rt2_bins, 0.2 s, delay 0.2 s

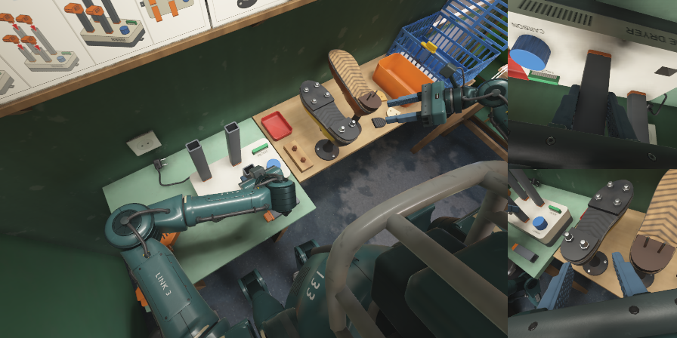R 384 -410 246, 54 56 -62, 71 -70 -2, 52. L 425 19 135, 63 5 -77, -6 100 1, 34. Base. Camera 169 149 797, 37 -21 -90, -45 -89 2

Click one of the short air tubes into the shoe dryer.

0 128 128 128 128 128 128 135 128 128 124 128 128 128 208 128 128 128
